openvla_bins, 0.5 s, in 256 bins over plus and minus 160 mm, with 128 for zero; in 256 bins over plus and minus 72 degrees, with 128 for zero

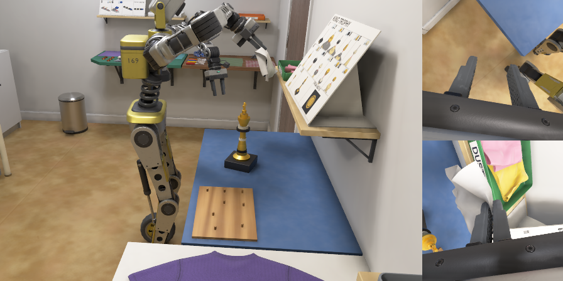R 210 -372 1547, 74 64 20, 66 -66 -36, 4. L 42 -248 1993, 16 98 12, -84 20 -50, 43. Base. Camera 751, 2 -91 -41

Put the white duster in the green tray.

162 133 127 128 128 128 12 128 128 128 128 128 128 101 128 128 128
